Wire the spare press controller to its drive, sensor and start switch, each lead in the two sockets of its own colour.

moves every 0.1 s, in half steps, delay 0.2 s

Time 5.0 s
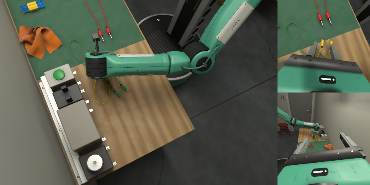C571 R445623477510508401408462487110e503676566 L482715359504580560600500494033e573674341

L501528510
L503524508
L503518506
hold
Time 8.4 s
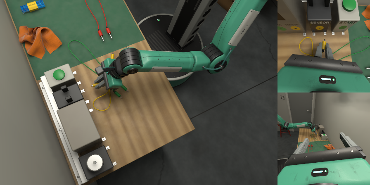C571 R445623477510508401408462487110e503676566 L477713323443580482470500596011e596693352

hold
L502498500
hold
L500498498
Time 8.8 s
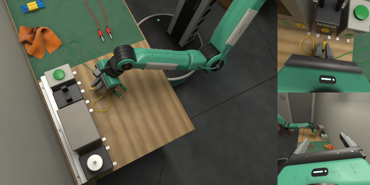C571 R445623477510508401408462487110e503676566 L475714320447580472455501589011e594692352

L491496493502500500500e490486483
L480496486502498500500e483474470
L478496482e479472470
L478498484e480478478
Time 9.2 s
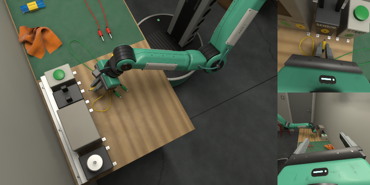C571 R445623477510508401408462487110e503676566 L474714320447580473455500589011e593691350

L485496488e484482482
L489496493e488484483
L489498493e488482485
L487498491e486482485
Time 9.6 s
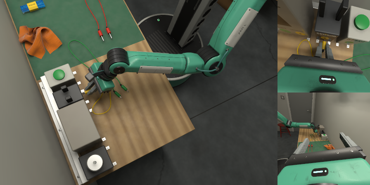C571 R445623477510508401408462487110e503676566 L469714316447580473454500589011e589686345

L479498488e482482486
L474500485e481482488
L479502488e485486493
L487500491
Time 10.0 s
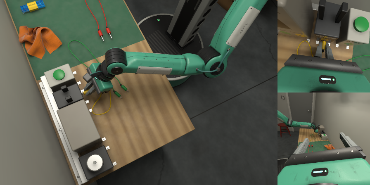C571 R446623477510508401408462487110e503676566 L467714316448581473454500589011e587682341

hold
hold
L495500494
L504500500
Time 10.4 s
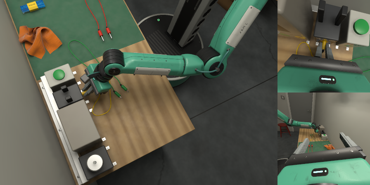C571 R445623477510508401408462487110e503676566 L466714315448581474454500589011e586681340

hold
hold
L502500500500500502500
hold
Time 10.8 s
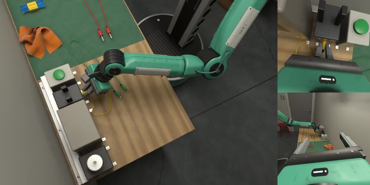C571 R445623477510508401408462487110e503676566 L466714315447581473454500589011e587681340

L502500500500500502516
hold
hold
hold
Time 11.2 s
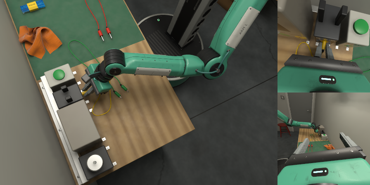C571 R445623477510508401408462487110e503676566 L466714315447580473454500589024e588681340

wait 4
L504498500
hold
hold
hold
L519480510500504500500
L537462524500512500505
